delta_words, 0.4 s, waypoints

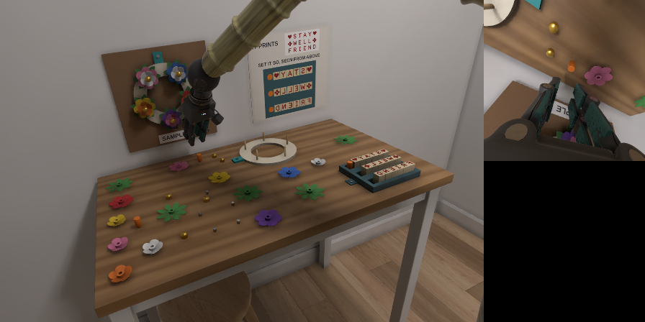R -184 363 898, -30 87 38, -79 0 -61, 27. Base. Camera 1235, -4 46 89, 100 9 0

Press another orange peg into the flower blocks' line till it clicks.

R left 3 down 15 away 1 tipaway 0 B500500500
